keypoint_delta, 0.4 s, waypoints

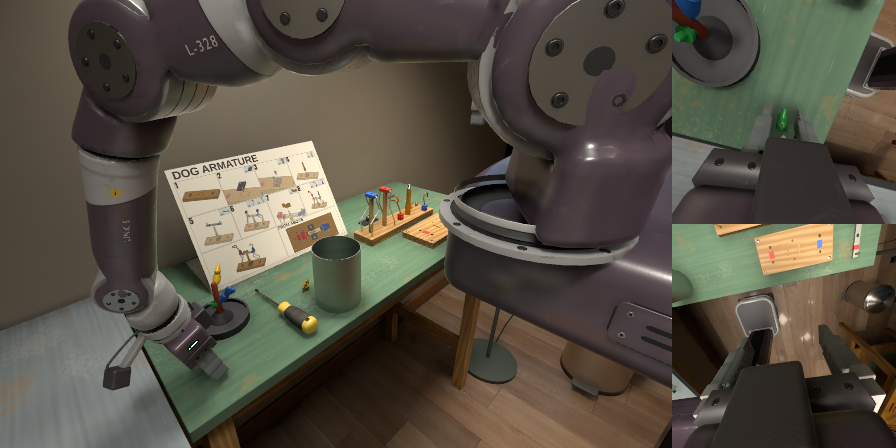R 340 116 775, 0 100 0, 74 0 67, 94. L -228 446 404, 21 95 25, 77 0 -64, 34. Base. Camera 466, -2 43 90, 100 4 0

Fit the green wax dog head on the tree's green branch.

R500500500500500500500500500 L500500500473500522526500479 B500500500
